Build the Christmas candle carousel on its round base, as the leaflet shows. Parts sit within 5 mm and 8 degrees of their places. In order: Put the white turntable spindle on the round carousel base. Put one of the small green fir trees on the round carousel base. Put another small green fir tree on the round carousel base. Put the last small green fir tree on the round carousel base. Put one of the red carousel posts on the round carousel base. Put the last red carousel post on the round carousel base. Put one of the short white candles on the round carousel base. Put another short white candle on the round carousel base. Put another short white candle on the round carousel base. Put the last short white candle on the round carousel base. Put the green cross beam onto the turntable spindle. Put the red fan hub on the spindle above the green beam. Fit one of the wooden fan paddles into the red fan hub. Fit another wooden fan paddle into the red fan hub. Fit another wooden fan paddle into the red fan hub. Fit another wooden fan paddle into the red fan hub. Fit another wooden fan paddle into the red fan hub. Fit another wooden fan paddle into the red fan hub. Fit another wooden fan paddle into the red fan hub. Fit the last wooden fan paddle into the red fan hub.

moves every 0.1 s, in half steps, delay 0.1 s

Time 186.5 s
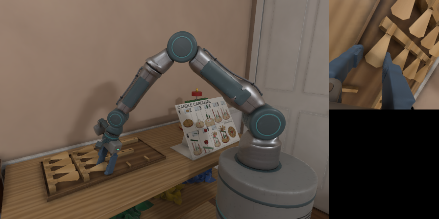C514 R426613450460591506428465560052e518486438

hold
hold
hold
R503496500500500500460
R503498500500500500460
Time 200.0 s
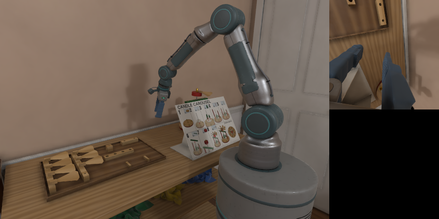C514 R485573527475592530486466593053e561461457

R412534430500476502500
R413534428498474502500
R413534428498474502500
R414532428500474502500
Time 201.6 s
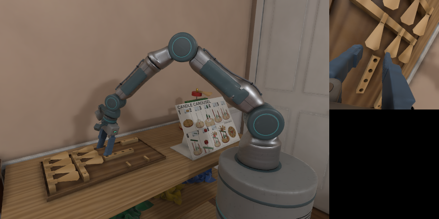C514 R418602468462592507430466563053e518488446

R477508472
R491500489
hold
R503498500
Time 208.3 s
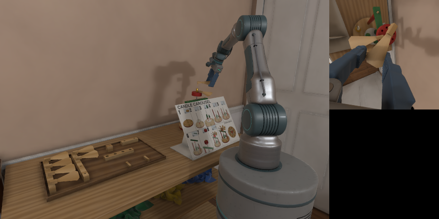C514 R581538597472590535488461591044e596465480

R534554516
R508546502
R498522496
hold
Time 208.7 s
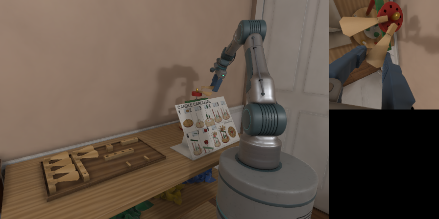C514 R586547599473590535490461592044e597467484

hold
hold
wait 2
R498498494
R496498494
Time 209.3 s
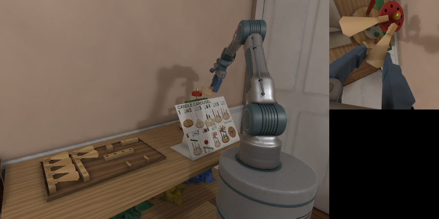C514 R586547599473590535490461592044e597467484

hold
hold
hold
R496498498500498498500
R494500500
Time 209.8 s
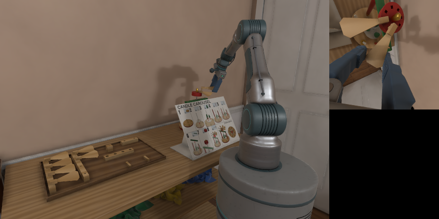C514 R585547599473590535490461592044e597467484

R492500502498498496500
R494500504496498494500
R492500504496496494500
R494502504498496496500
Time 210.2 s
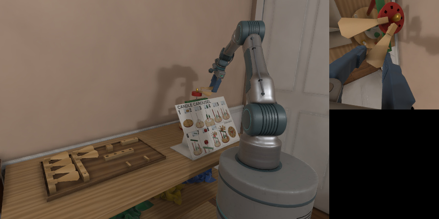C514 R584548600476591533487463592044e596469486

hold
R498496498
hold
hold
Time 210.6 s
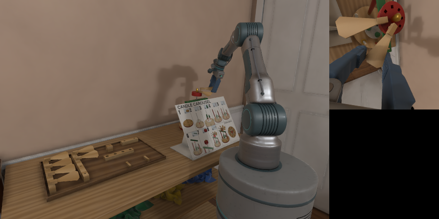C514 R583548601476592532485464592044e596469487

hold
R500500496500502502500
R500504496
R500506496
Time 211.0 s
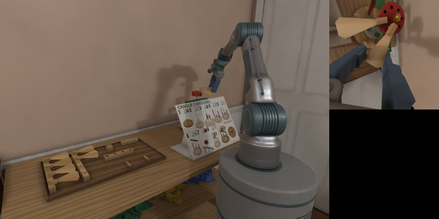C514 R583548601476592532487464592044e596469487

R500504496
R500506496
R500506496
R498510496
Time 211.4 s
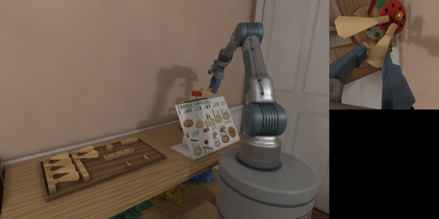C514 R583550600476592532487464592044e596469487

R498510498
R498510498
R500508498
R500504496
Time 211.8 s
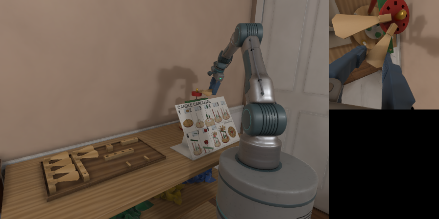C514 R583553601476592532487464592044e596470488

hold
hold
R498498498
hold
hold
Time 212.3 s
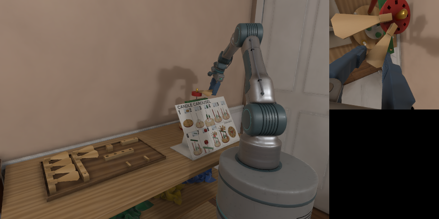C514 R583553601475591532487464592044e596470488

hold
R500500484500516502500
R500502472502532502500
R499500460502544502500
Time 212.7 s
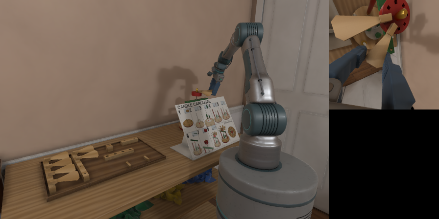C514 R583554599477591535497463593044e596468485

R496498456500548500500
R494498456500550500500
R490498457499548498500
R486496458500548500500
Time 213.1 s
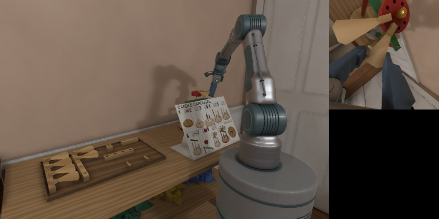C514 R582554590490591541528463588044e592462475

R484498461498548501500
R482498464498546501500
R482498467500542500500
R482498471500536500500
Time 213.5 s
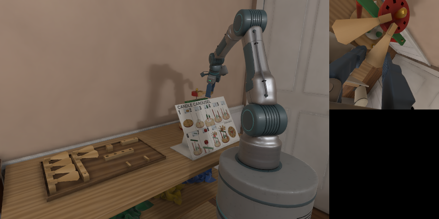C514 R579554584503591542555463575044e589459469

R485498478500528500500
R494496492500508500500
R503496503500488500500
hold
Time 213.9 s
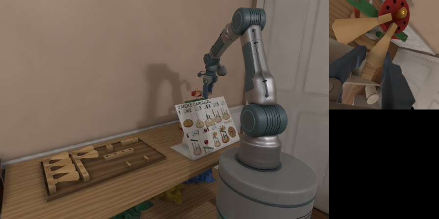C514 R577554582507590542560462571044e588459468

R504498501500494500500
hold
hold
R500498497500500500510
R500498497500500500508
